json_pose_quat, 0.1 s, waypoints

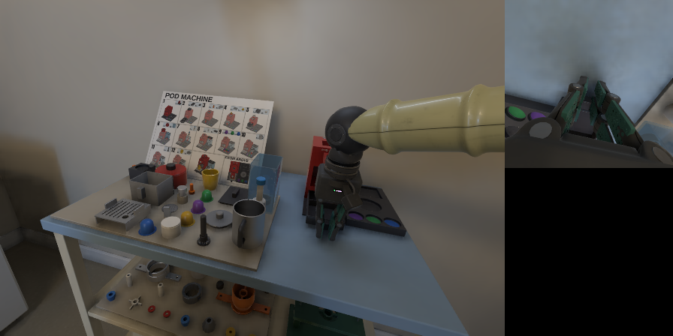R 743 -327 30, 12 -1 -99, 3 100 -1, 15. Camera 279 -238 341, 91 18 -38, 22 -97 7
{"arm": {"position": [0.743, -0.327, 0.030], "rotation": [0.061, 0.016, 0.998, -0.004], "gripper": 0.015}}

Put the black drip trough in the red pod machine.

{"arm": {"position": [0.782, -0.330, 0.030], "rotation": [0.064, 0.024, 0.998, -0.002], "gripper": 0.007}}
